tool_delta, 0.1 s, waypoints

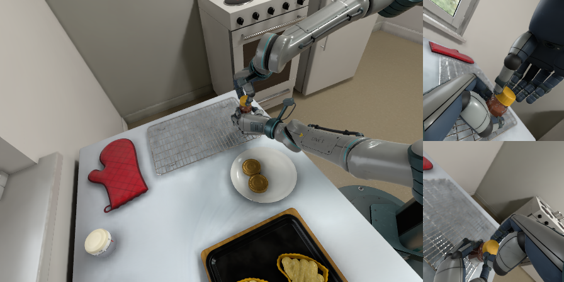R 40 449 562, -1 100 0, -50 -1 87, 30, tips 17 26 121, 16 70 123, 3 72 123, -13 64 119, -27 66 108. L 38 499 569, -13 28 95, 99 6 12, 33, tips 12 -19 122, 16 -66 122, 3 -67 123, -14 -68 119, -28 -63 108. Camera 1352, -12 75 65, 99 15 0

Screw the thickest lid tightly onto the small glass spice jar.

R498501500500500509485t503540479i503470491m502486495r500500500l499501500 L499500499500500500485t505452477i503527491m502515494r502505499l500500500
